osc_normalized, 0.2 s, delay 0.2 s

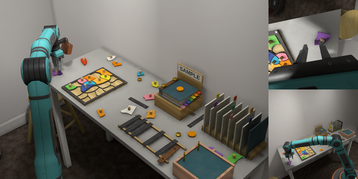R 554 620 68, 0 0 -100, -1 100 0, 36. Base. Camera -379 -1063 1212, 55 60 -58, 72 -70 -4

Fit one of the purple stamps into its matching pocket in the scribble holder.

[-0.006, 0.001, -0.029, -0.001, 0.001, -0.013, 0.33, 0.000, 0.000, 0.000]
